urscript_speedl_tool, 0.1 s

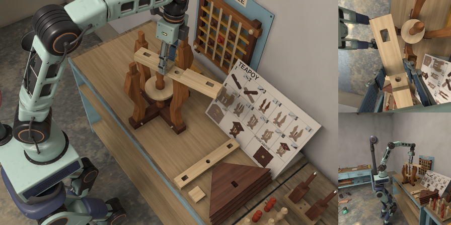R 3 811 795, -10 99 -8, 50 12 86, 47. Base. Camera 1247, 1 81 59, 100 -1 0

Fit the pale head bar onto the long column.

speedl(in_tool([0.209, 0.142, -0.066, -0.15, -0.05, 0.63]), a=5)
rq_move(186)
set_base([0.000, 0.000, 0.00])
